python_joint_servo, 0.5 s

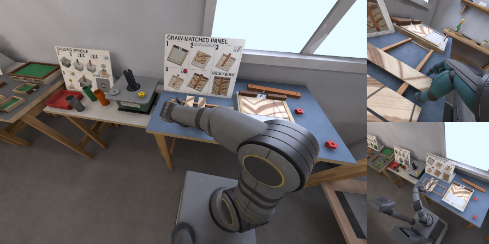R joints -25 8 27 115 -42 83 165, 367 163 879, 39 0 -92, 0 -100 0, 35, tips 13 7 104, 13 72 106, 5 36 62. Torso joints 408. Base. Camera 12 173 1371, 59 11 -80, 18 -98 0
arm.servo_j([-0.430, 0.145, 0.475, 2.001, -0.734, 1.443, 2.884])
arm.gripper.move(0.035)
arm.move_thumb(0.013, 0.007, 0.104)
arm.move_index(0.013, 0.072, 0.106)
arm.move_middle(0.005, 0.036, 0.062)
torso.move(0.408)
base.move(0.000, 0.000, 0.000)

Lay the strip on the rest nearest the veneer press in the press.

arm.gripper.move(0.023)
arm.move_thumb(0.013, 0.015, 0.105)
arm.move_index(0.013, 0.063, 0.106)
